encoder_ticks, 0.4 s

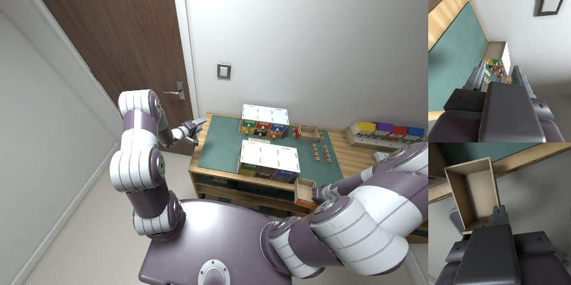R joints 46 12 46 110 -2 -1 -37, 290 -427 116, 17 -17 -97, -14 -98 15, 2. L joints 20 24 38 106 -53 -64 85, 539 194 243, 83 -46 -31, 14 -37 92, 60. Torso joints 786. Base. Camera 14 14 823, 58 12 -81, 20 -98 0
2572,2179,2572,3299,2028,2032,1630,2,2279,2318,2479,3256,1446,1317,3017,60,786,0,0,2048

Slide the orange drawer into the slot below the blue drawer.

2595,2119,2567,3445,1745,1924,1858,0,2278,2322,2480,3252,1447,1316,3015,60,788,0,0,2048
